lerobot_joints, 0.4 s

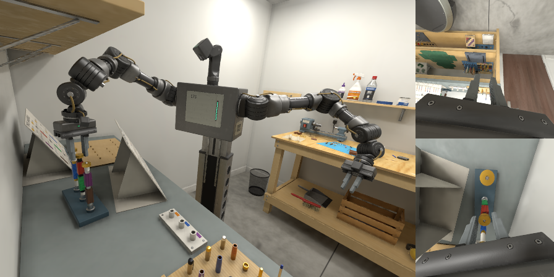R joints 114 10 -131 64 -66 37 -126, 652 -205 1066, 0 0 -100, 100 -1 0, 31. L joints 71 131 -109 88 -35 51 27, 95 701 975, 59 -32 -74, 54 84 7, 22. Torso joints 769. Base. Camera 1010 447 1341, -87 -40 -28, -44 89 9
{"right_j1.pos": 114.4, "right_j2.pos": 9.7, "right_j3.pos": -131.4, "right_j4.pos": 64.3, "right_j5.pos": -66.2, "right_j6.pos": 37.2, "right_j7.pos": -126.0, "right_grip.pos": 29, "left_j1.pos": 71.4, "left_j2.pos": 131.0, "left_j3.pos": -109.4, "left_j4.pos": 88.3, "left_j5.pos": -34.6, "left_j6.pos": 51.0, "left_j7.pos": 27.3, "left_grip.pos": 20, "t1.pos": 769.1, "forward.pos": 0.0, "left.pos": 0.0, "turn_left.pos": 0.0}

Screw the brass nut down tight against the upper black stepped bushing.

{"right_j1.pos": 114.6, "right_j2.pos": 9.4, "right_j3.pos": -132.2, "right_j4.pos": 63.9, "right_j5.pos": -65.7, "right_j6.pos": 37.9, "right_j7.pos": -134.1, "right_grip.pos": 15, "left_j1.pos": 71.3, "left_j2.pos": 131.0, "left_j3.pos": -109.2, "left_j4.pos": 88.5, "left_j5.pos": -34.7, "left_j6.pos": 50.9, "left_j7.pos": 27.4, "left_grip.pos": 20, "t1.pos": 768.8, "forward.pos": 0.0, "left.pos": 0.0, "turn_left.pos": 0.0}
